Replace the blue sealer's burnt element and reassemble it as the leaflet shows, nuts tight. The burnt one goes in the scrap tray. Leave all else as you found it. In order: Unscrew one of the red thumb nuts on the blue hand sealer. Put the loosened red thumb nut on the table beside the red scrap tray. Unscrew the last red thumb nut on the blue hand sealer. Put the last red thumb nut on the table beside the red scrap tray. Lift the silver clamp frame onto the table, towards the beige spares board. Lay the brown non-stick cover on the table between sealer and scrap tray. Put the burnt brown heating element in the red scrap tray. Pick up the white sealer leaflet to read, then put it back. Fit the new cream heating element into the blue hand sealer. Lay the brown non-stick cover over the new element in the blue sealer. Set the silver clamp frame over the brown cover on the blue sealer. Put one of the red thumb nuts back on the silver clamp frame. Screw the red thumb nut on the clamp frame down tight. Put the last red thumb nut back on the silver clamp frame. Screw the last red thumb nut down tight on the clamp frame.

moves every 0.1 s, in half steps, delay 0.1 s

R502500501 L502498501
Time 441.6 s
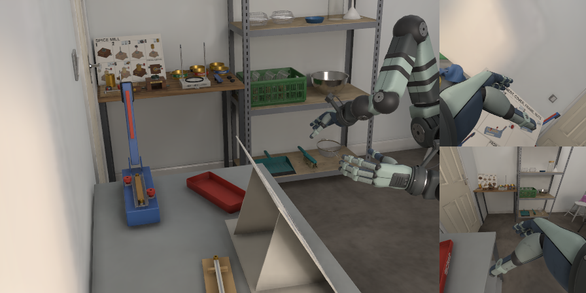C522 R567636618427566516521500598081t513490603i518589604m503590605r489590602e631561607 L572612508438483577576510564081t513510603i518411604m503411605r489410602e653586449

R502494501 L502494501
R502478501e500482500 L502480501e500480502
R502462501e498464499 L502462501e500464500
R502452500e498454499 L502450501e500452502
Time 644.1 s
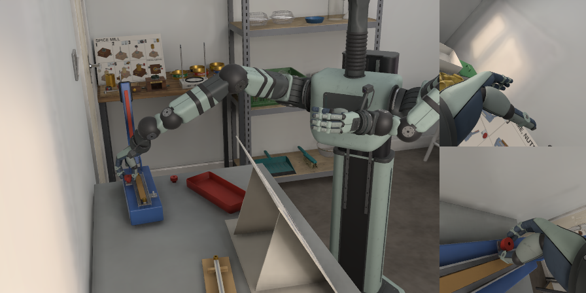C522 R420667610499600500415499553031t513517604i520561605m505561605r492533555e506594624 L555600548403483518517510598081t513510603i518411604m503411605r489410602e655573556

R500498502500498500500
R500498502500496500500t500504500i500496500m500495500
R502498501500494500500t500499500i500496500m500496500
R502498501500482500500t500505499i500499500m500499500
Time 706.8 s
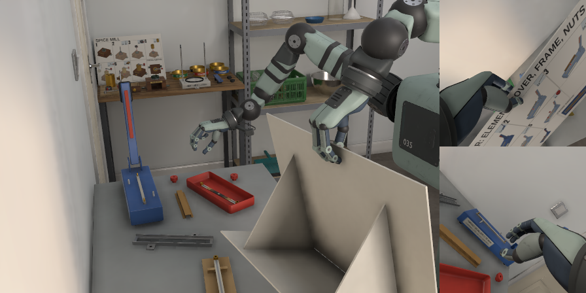C522 R477647617452587486417450476022t512522605i520557605m506557605r492534555e557565622 L543583443511599505594488531000t513468604i518458605m504458604r489460602e631536453

L510492413498496500500
L510492413498496500500
L509494418500496500500
L508492420500494500500
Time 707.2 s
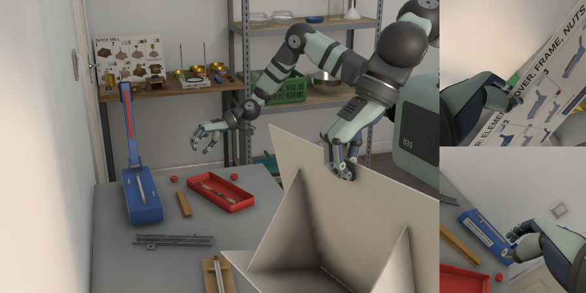C522 R477647617452587486417450476022t512522605i520557605m506557605r492534555e557565622 L544582424511599505593488534000t513468604i518458605m504458604r489460602e629538449

L507494428
L508494438498496500500
L507496461
hold
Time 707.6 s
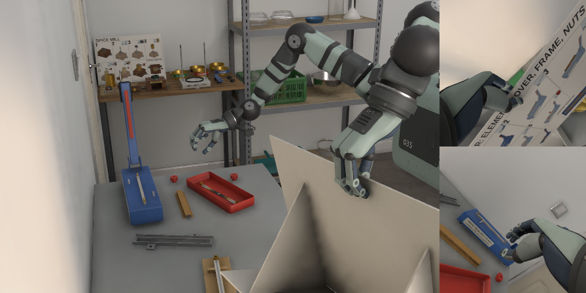C522 R477647617452587486417450475022t512522605i520557605m506557605r492534555e557565622 L544582410511599505592488537000t513468604i518458605m504458604r489460602e625541447

hold
hold
L502496501
R503500497
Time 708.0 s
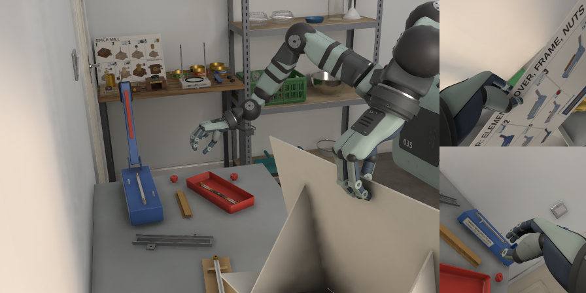C522 R477647617452587486417450476022t512522605i520557605m506557605r492534555e557565622 L544582409511599505592488537000t513468604i518458605m504458605r489460602e624541447

R506506464501502498500
R510514423504504493500
R515518398504504489500
R515520391504504489500
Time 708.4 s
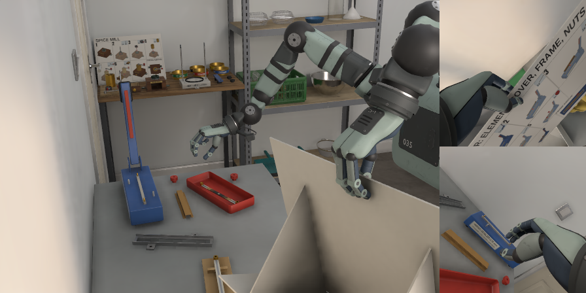C522 R478650606455588489415453476022t512522605i520557605m506557605r492534555e555563617 L544582410511599505592488537000t513468604i518458605m504458605r489460602e624541447

R516520393504504489500
R516522395504504489500
R517522397503504487500
R517522397503504487500 Lt501474487m500501499r501505497
